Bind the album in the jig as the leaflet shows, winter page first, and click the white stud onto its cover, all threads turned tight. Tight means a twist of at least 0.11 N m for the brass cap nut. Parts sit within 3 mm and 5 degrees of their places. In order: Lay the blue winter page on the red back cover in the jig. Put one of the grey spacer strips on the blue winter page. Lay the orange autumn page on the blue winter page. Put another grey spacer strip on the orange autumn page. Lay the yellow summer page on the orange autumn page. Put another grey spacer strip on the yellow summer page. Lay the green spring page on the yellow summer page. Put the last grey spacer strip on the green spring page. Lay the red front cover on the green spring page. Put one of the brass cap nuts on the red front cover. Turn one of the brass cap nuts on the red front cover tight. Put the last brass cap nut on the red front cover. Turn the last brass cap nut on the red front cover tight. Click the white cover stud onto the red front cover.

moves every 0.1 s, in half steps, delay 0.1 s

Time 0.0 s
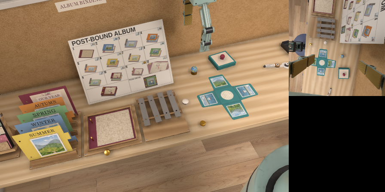C550 R543639433500600500482500598176e556457367

hold
B497500500
B489500500
B478500500
B466499500
B456499500
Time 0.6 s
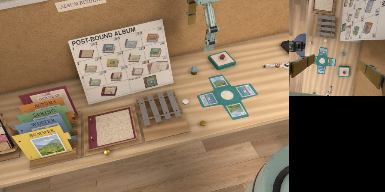C550 R548638434501600500482500598176e560457368

B448500501
B442500501
B438499501
B436499500
B436499500
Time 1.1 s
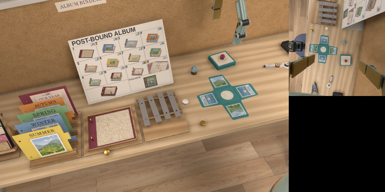C550 R577639440500600500482500598176e587457373

B438500500
B442500500
B448499501
B456499501
B465500500
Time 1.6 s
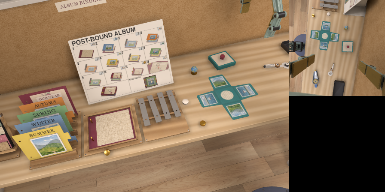C550 R607639445500600500482500598176e619457379

B476500500
B487500500
hold
hold
hold
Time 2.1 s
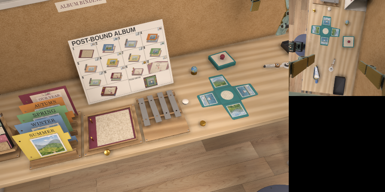C550 R615638447500600500482500598176e630457381

hold
hold
R500504500
R500512500e500512500
R500524500e501526499
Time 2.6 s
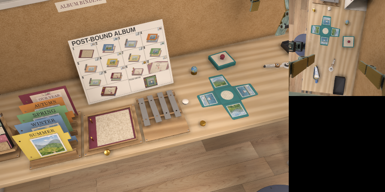C550 R615639447500600500482500598176e629457381

R500538500e501538499
R500546500e500544503
R500554500e498548507
R500552500e500548506
R500546500e500544500
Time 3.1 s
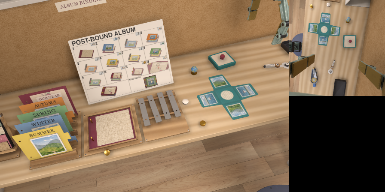C550 R615651447500600500482500598176e629467382

R500542500e501542499
R500542500e501542499
R500544500e500542500
R501542499e500542500
R500542500e500542500
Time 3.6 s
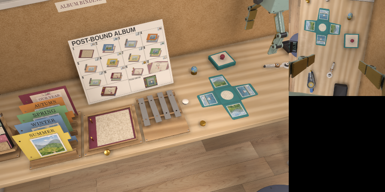C550 R615662447500600500482500598176e629479382

R500540500e500540497
R499540499e500540497
R500542500e500542500
R500542500e500542500
R500538500e500540497
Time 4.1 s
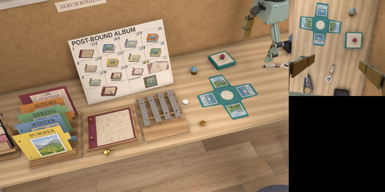C550 R615673447500600500482500598176e629490382

R500530500e502536490
R500518500e503524492
R500506500
hold
hold
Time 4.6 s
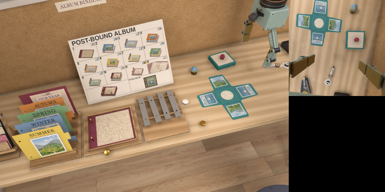C550 R615678447500600500482500598176e629497381

hold
hold
R482498492504500502460
R460496482507498502460
R428492468511498503460
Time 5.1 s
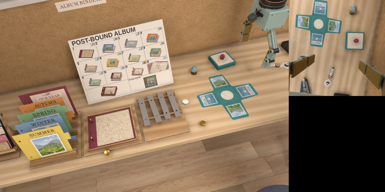C550 R613678446499600502482498598176e629496380

R403490460517498507500
R387488451519496510500
R378486448520494514500
R377490446519494515460
R378488448517496517460
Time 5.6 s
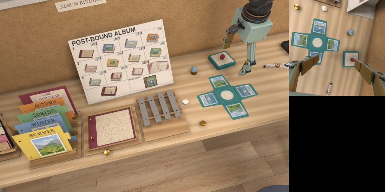C550 R585675435494598518480481596143e616490367

R376490445516494518460
R376492445516494521460
R374492446514496522460
R366492440514496522460
R356494435513496523460
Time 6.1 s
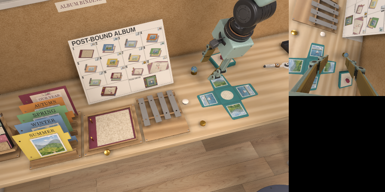C550 R555673423478592532481463591071e604488356

R366492440510494526460
R371494446505496530472
R372494443504494534500
R371496446501494537500
R373496447495494539500
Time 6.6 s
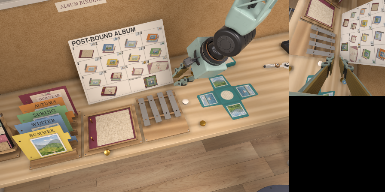C550 R520671408458582539487452587022e587490347

R376496447488494540500
R374498446483492542500
R374498446479492543500
R376498447476492543500
R376500447472490544500
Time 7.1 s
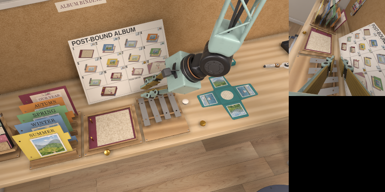C550 R487670394433568530500460592022e572498348

R374500446469488544500
R376502447465488542500
R377500446461486540500
R376502447458482540500
R377504449457480539500
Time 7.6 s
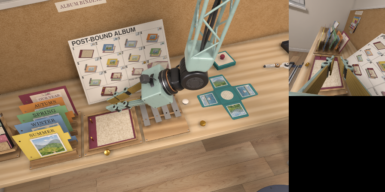C550 R454669380412546507502489599022e555514355

R384504451457478536500
R394504453460476533500
R420504464469480528500
R447504477478486520500
R476500492488492511500
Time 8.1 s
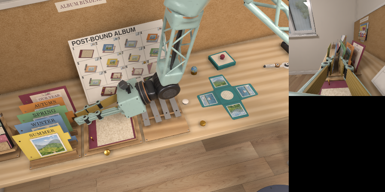C550 R427670368404521481485520597022e538538364

hold
R501500501
hold
hold
hold
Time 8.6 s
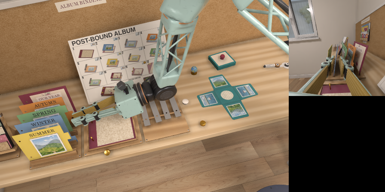C550 R425670367404517478482522596022e536543366

R499502501
hold
R499502501
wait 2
R492500497
R483500493501500501500
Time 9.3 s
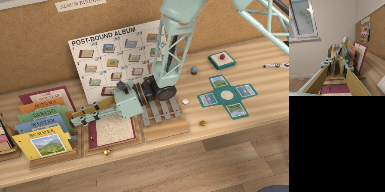C550 R425670368404517478482522596022e535543366

R469504490
R460504488
R457506488
R462504488
R474504491
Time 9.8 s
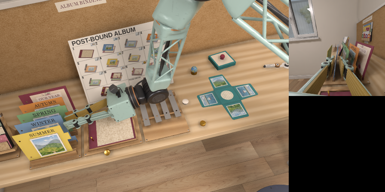C550 R417671365404517477481522596022e531546363

R483502496
hold
R500500500500500500500
R501500499500500500478
R500500500
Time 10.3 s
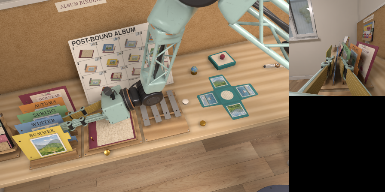C550 R413672364404517478482522596022e529547361

hold
hold
hold
hold
hold
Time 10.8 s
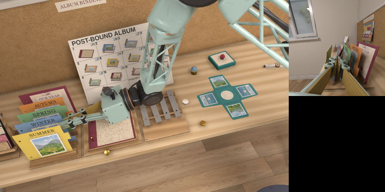C550 R413672364404517478482522596001e529547361

hold
R500492503
R501480507
R508460512
R523452517
R548458521
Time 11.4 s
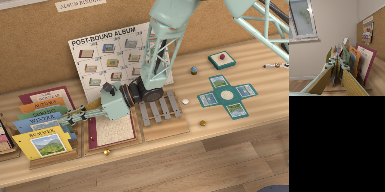C550 R414667366404517478482522596001e531544361

R574468523
R595482522
R606492523
R615498524
R613500522
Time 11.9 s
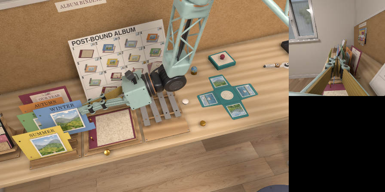C550 R437661371404517479483521596001e544533367

R605502522492496500500
R592504522483496496500
R565508522468498491500
R541512519453500486500
R522520518442502480500
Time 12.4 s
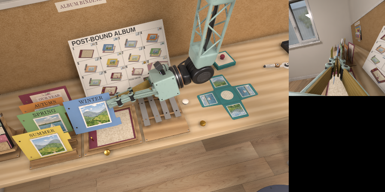C550 R460661377404517477485538591001e557531379

R513524518438506478500
R509530519436506476500
R509534519436508476500
R512536519435508475500
R510540518436508474500
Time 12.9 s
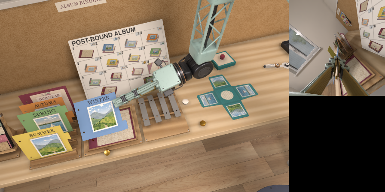C550 R464669382407520470501584555001e560535386

R509544519439510474500
R508544515445508474500
R508536512457508479500
R505526509471506486500
hold
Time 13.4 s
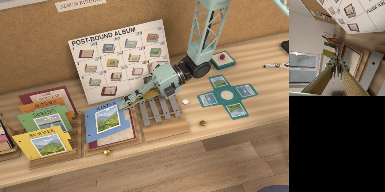C550 R466679386409523465522597509001e560544394

R501504501
R500498500500500500500
R500500500
hold
R501502501
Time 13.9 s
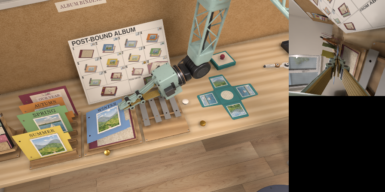C550 R466680386409524465524597505001e560545394

R503506500497500500500
R503510500
R503514500
R501518501
R500522500
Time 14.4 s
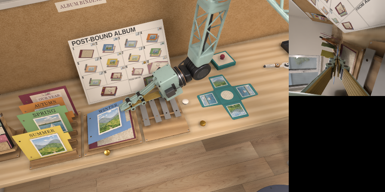C550 R467682386409523465524597504001e560547396

R500524500
R500524500
R500520500
R499514499
hold
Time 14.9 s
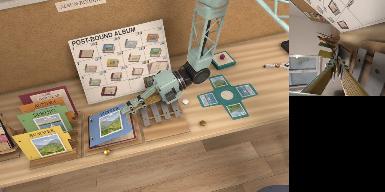C550 R467688386409523465523597504001e558552398

R500502500
hold
hold
R500500500500498500510
R500500500500498500509
hold
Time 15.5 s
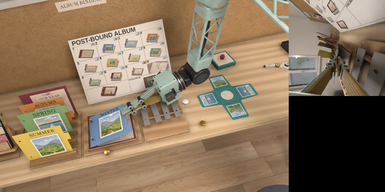C550 R467689386409524465524597504001e558553398

hold
hold
R500500500500500494500
R500502500502500487515
R503500500506500476500
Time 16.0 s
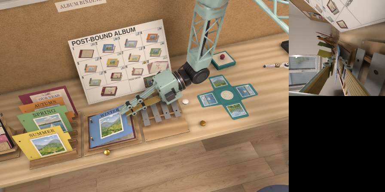C550 R466689386410525464525597504015e558552398

R506500500509500468500
R511496501509500462500
R517498504509500462500
R524496506509500465500
R528498507507500469500
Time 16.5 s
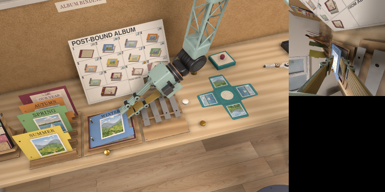C550 R469689386419548466548587509030e561536388

R525498507506500476500
R518500505505500485500
R510500502503500492500
hold
hold
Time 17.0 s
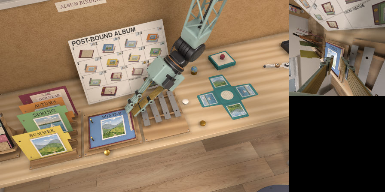C550 R474689388429563469563577512030e564526381

hold
hold
hold
R500500497
hold
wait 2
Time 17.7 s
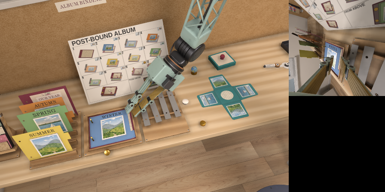C550 R474689387429563469563577513030e564526380

R500498500506502500503
R501496501513506499500
R501492501524512500500
R503490503534516499500
R506490500539514495500
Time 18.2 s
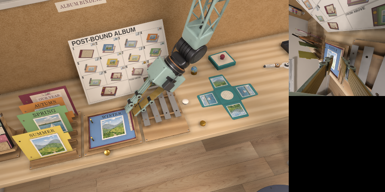C550 R474688388428566477563576517033e564522376

R507492502539512490500
R507494502538512485500
R507494502536510484500
R505494503534508481500
R505494503531506478500
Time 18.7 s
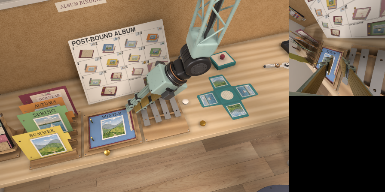C550 R476686388432573507571562533033e562512359

R506494500527506476500
R508492500520508474500
R510494502510508469500
R513492502498510464500
R514494501487510461500
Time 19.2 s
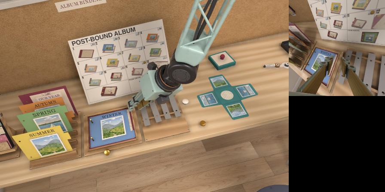C550 R478684389450583525583539539033e559505344

R514496501478512460500
R515500505474512462500
R518504508474514462500
R517510504474512462500
R513508502479510468500
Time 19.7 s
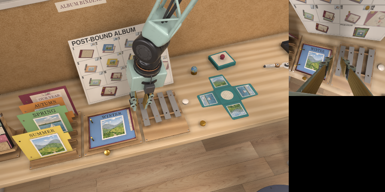C550 R482684389482598511596515525033e557506343

R510508505487506477500
R504504502494504487500
R501504501
R501502501500500500500
hold
